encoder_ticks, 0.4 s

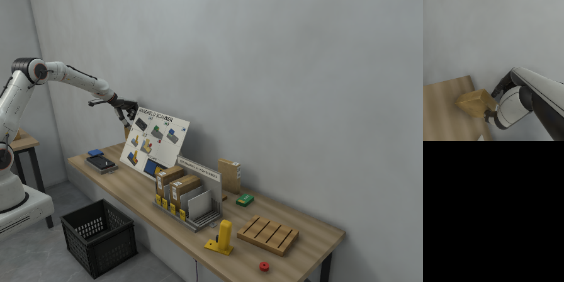R joints -15 38 77 -47 34 13, 834 128 128, 13 -35 -93, 97 25 4, 23, tips 22 36 176, 22 99 178, 9 62 105, -14 57 94, -30 55 85. Torso joints 524. Base. Camera -334 -1161 643, 79 51 -35, 53 -85 -3
1878,2475,2929,1510,2431,2196,23,22,36,176,22,99,178,9,62,105,-14,57,94,-30,55,85,524,0,0,2048

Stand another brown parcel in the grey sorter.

1878,2475,2929,1510,2430,2197,16,21,40,176,21,94,178,9,62,105,-14,57,93,-30,55,85,524,0,0,2048
